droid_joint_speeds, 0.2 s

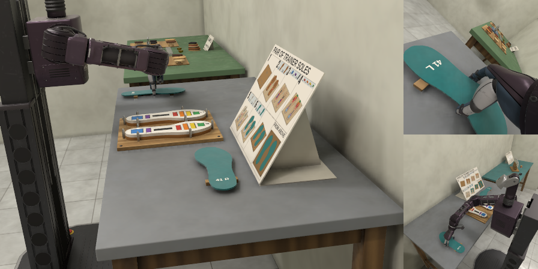R joints 74 -9 -93 85 72 -51 4, 354 271 16, 0 0 -100, -2 100 0, 65, tips 13 2 105, 20 80 107, 5 80 105, -8 34 53, -17 33 47. Torso joints 604. Base. Camera 342 -1641 502, 10 93 -34, 99 -13 -5

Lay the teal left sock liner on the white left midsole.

[0.00, 0.00, 0.00, 0.00, 0.00, 0.00, 0.00, 0.38, 0.000, 0.000, 0.000, 0.000, 0.000, 0.000, 0.000, 0.000, 0.000, 0.000, -0.001, -0.006, -0.002, 0.000, -0.007, 0.000, 0.000, 0.000, 0.00]
